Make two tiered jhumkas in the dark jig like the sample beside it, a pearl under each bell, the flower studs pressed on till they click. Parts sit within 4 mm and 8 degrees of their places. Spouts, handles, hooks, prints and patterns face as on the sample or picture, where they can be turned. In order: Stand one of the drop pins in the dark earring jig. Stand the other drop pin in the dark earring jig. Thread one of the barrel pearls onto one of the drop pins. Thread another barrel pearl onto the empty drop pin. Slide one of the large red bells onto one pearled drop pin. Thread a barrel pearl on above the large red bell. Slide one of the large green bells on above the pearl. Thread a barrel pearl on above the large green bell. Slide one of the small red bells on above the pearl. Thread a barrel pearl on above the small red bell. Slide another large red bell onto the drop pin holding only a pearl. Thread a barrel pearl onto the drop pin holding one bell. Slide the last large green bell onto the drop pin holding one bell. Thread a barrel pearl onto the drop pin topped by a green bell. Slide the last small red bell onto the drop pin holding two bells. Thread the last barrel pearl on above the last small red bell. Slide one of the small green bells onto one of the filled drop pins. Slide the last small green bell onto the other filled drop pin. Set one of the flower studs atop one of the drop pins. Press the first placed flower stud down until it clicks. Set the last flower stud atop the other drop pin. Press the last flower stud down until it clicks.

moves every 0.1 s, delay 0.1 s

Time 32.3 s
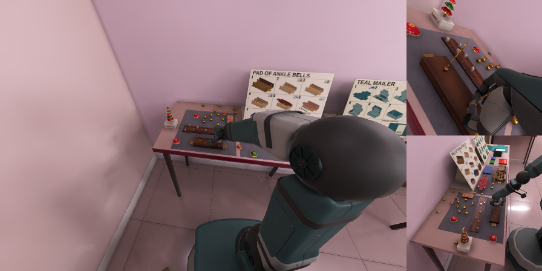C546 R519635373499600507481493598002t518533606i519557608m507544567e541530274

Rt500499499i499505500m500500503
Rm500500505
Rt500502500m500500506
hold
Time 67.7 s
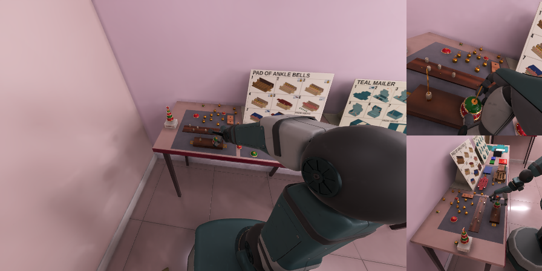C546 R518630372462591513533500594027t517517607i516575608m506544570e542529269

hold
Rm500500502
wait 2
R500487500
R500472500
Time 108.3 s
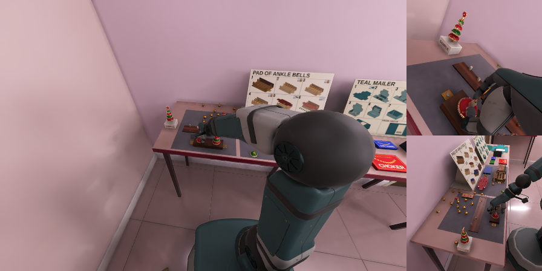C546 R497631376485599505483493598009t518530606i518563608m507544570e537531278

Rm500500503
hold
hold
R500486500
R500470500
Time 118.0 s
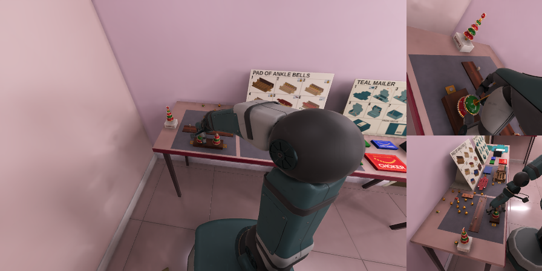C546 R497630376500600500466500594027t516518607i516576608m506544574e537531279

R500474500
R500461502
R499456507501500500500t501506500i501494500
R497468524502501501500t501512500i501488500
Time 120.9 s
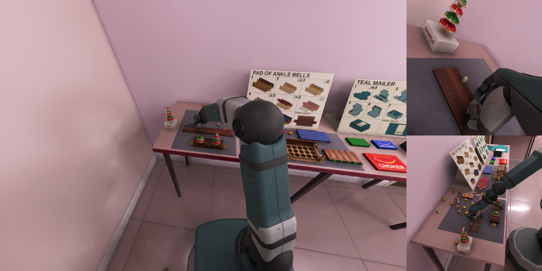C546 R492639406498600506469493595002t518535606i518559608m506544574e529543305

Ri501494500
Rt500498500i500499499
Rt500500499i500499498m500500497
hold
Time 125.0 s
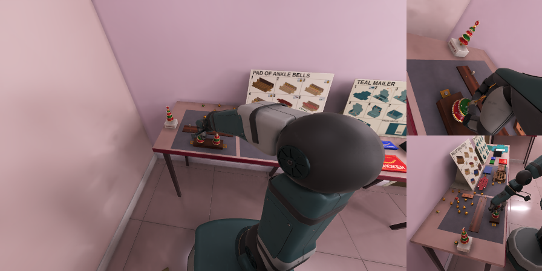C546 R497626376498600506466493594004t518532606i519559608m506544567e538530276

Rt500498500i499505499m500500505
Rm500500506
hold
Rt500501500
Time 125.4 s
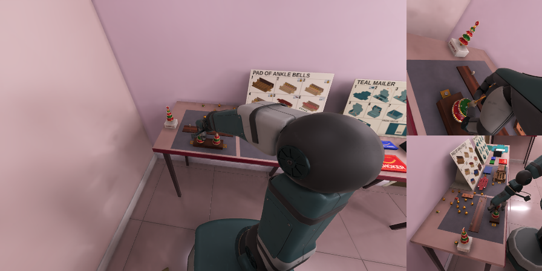C546 R497626376498600506466493594009t518530606i518564607m506543572e538530276

Rm500500502
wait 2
R500486500
R501472501500500500500
R506464509500502500500
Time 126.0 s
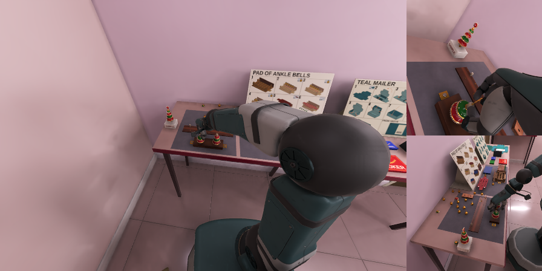C546 R497623376497600507466493594008t518530606i518564607m506543574e538530275

R513466521499504500500t499493500i499506500
R520480535499506499500t499491500i499509500
R527495545499508499500
R529507549499508500500
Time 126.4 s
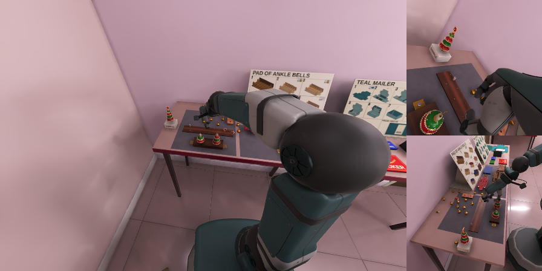C546 R505612390499600505474495596020t517523606i517571607m506543574e538531280

R530512549499508500500i500501500
R530514548499507500500
R531516549499507500500
R530516549500507500500
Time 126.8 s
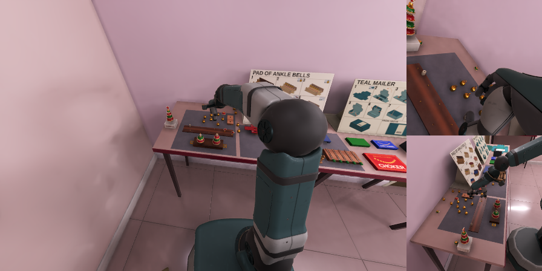C546 R517617410499600503485497599022t517521606i517573607m506543574e538538298

R530516548500506500500
R530515548500506500500
R530516548499505500500
R530516548499505500500
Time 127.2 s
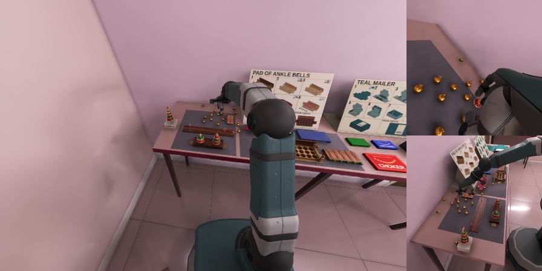C546 R529623430500600501494499600022t517521606i517573607m506543574e540550316

R528518545500504500500
R520523532500503500500
R512527519
R506521508
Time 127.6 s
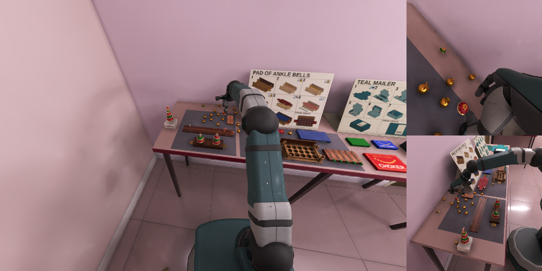C546 R537633444500600499499501600022t517521606i517573607m506543574e543564329

R503513502501500500500
R501505500
hold
hold
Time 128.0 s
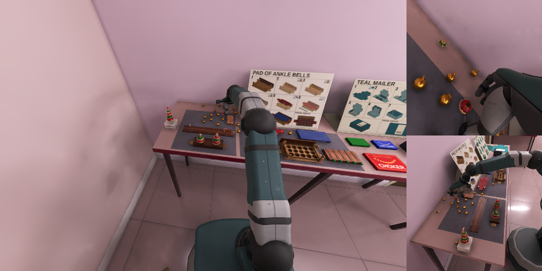C546 R538636445500600500499500600022t517521606i517573607m506543574e543565330

hold
R498508501
R497515501
R498516501
R499510500
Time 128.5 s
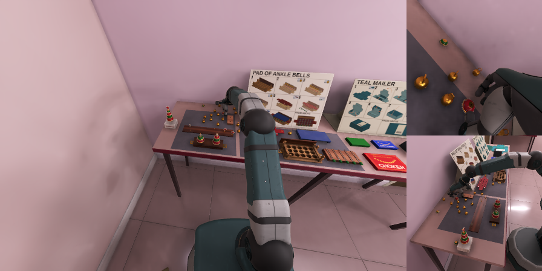C546 R537639445500600500499500600022t517521606i517573607m506543574e543567330

R500505500
hold
hold
Rt500505500i500496501
hold
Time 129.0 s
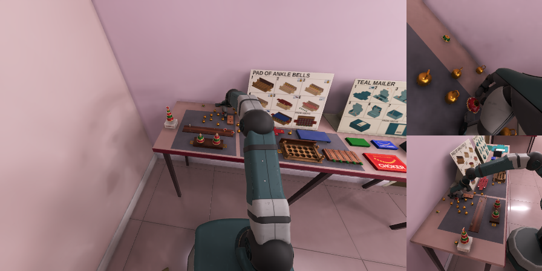C546 R537642445500600500499500600021t517522606i517572607m506543574e543567331

Ri500496500
Ri501495500
Ri501495500
Rt500497500i500500501
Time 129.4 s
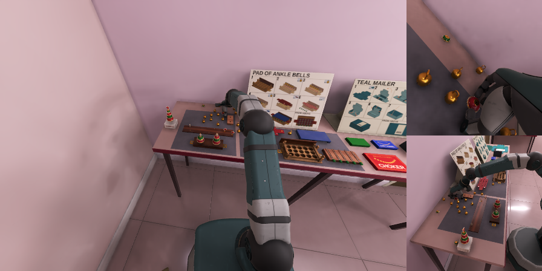C546 R537642445500600500499500600015t517526606i517568607m506543574e543567331

Rt500500499i500499499m500500499
Rt501502499i500499499m500500497
Rt501504499i501496499
Rm500500497
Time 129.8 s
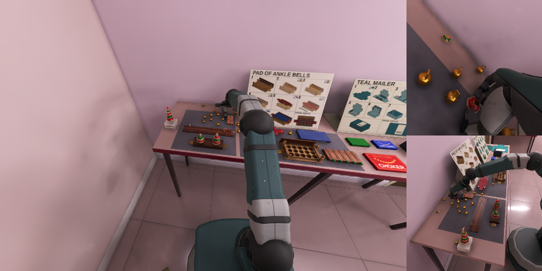C546 R537642445500600500499500600015t517526606i518567607m506544572e543567331

Rt500504499m500500497
Ri500495499m500500497
Rt500505498i500494498m500500497
Rm500500497
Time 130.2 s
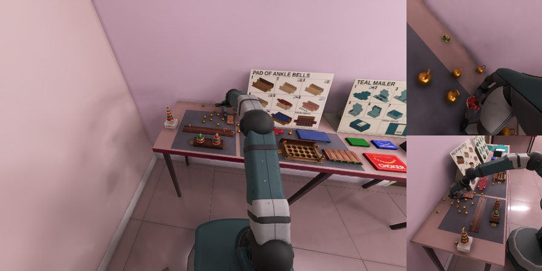C546 R537642445500600500499500600014t517526606i517567607m506544569e543567331

hold
R500494500m500500497
R500482500t500504498m500500497
R497469495500499500500i501495498
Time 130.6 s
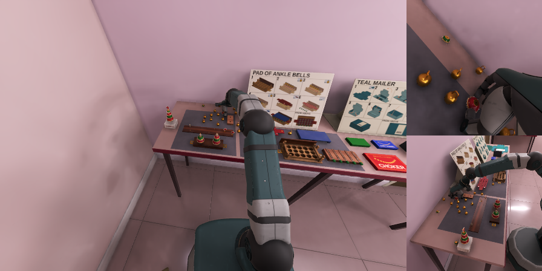C546 R537639445500600500499500600014t517526607i517567607m506544565e543566330

R492462486m500501498
R485465474500497500500t500503499i501495499
R478475463500496500500
R474483456500495500500
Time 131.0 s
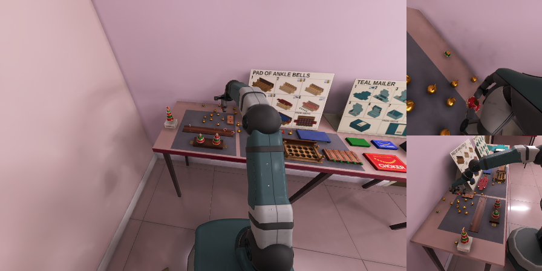C546 R531625435500600500495500600015t517526607i518567608m506545563e541554320

R473485454499495500500
R473485453499495500500
R472486454499495500500m500500501
R472486453499494500500
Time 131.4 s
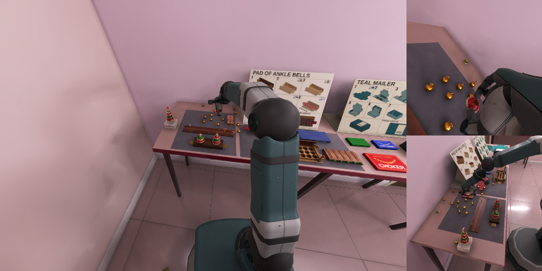C546 R520619416500600501487499599015t517526607i518567608m506545563e538541303

R472486454499494500500
R472486454499493500500
R471486454499493500500
R471489454499492500500
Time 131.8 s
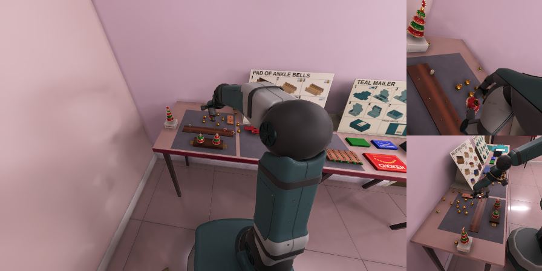C546 R509613396500600501477500597015t517526607i518567608m506545564e538533286

R471492453499492500500
R473497457500492500500
R478503466500494500500
R484507478499496500500
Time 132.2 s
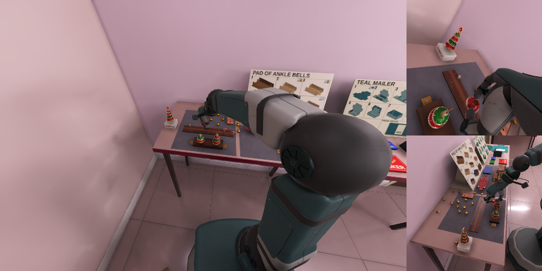C546 R499612379500600501467499594015t517526607i518566608m506545564e539530274

R491508489
R496505496
R498503499
R499501500500500500500
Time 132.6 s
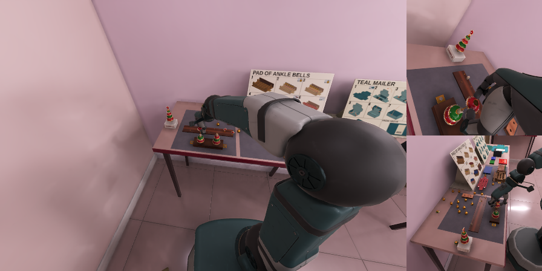C546 R497614376500600500465500594015t517526607i518566608m506545564e539530273

hold
hold
R501506501
R501513501
R501514500
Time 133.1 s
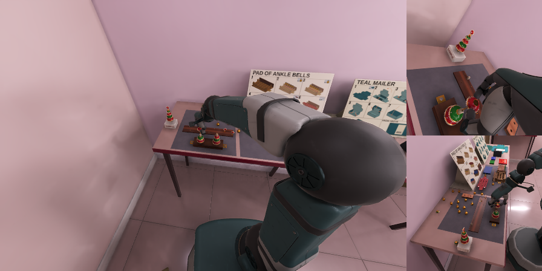C546 R497616376500600500465500594015t517526607i518566608m506545564e539530274

R501511500
R501513500
R500517500
R500515500
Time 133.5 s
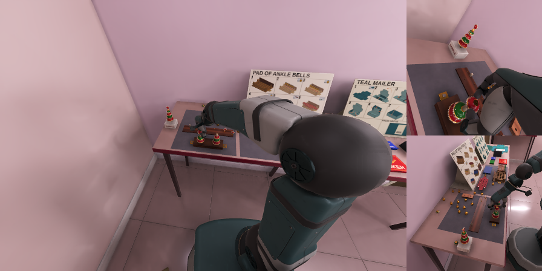C546 R497622376500600500465500594015t517526607i518566608m506545564e538530276

R500511500t499502499i500497499
Rt500501500i500499500
R500502500t500499500i500501500
Rt500496500i500503500
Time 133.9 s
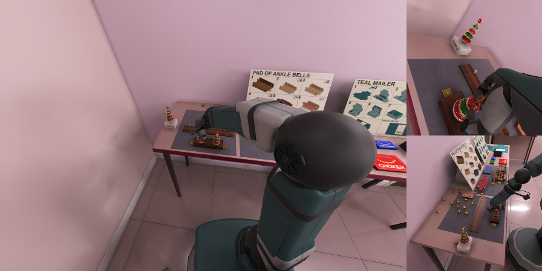C546 R497626376500600500465500594015t517526607i517567608m506545564e537531277

Rt500494501i500506500
Rt500496500
Rm500499505
Rt500500499m500499507
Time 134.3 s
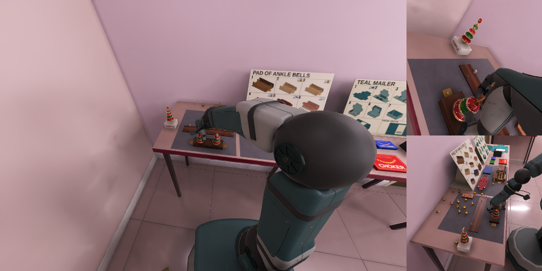C546 R497626376500600500465500594022t517521608i517572608m506545564e537531277

Rm500499507
Ri499500499m500500505
Rm500500503
Rm500500502
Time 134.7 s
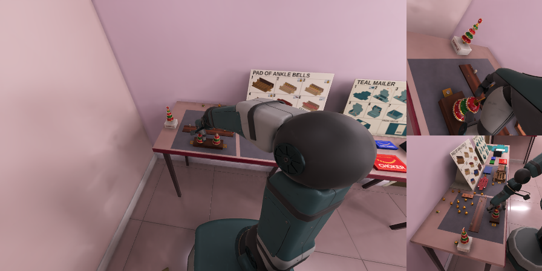C546 R497626376500600500465500594022t517521607i517573608m506543572e537531277

hold
R500498500m500500501
R500487500
R500475502
R496467509
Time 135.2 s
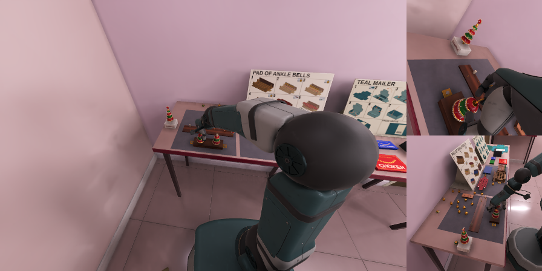C546 R497622376500600500465500594022t517521607i517573607m506543574e538530275

R491466520501500501500t500505500i500495500
R485481534502500501500
R480499543502499501500
R479515546502499501500i500495500
